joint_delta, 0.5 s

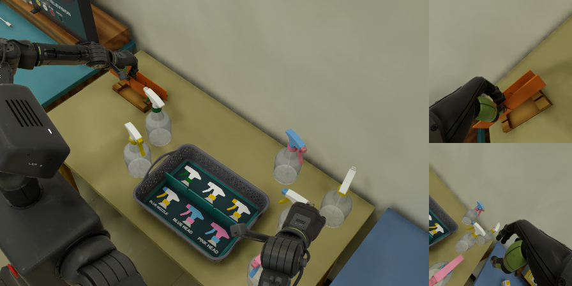R joints -19 81 36 123 78 -56 10, 444 -365 352, 29 1 -96, 90 34 28, 36, tips 15 21 124, 24 73 126, 6 73 125, -10 40 66, -21 39 60. L joints 83 63 -112 74 59 -27 39, 578 490 113, 7 13 -99, -99 -8 -8, 0, tips 15 -41 124, 23 -52 124, 7 -52 125, -10 -41 61, -21 -40 55. Torso joints 462. Base. Camera -43 -572 1313, 43 43 -80, 73 -69 2

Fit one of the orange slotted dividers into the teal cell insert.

R500501499499500501500499t500500500i500500500m500500500r500500500l500500500 L634560562589590326375500t506460475i495520489m497523485r500499496l500499497 B500500500
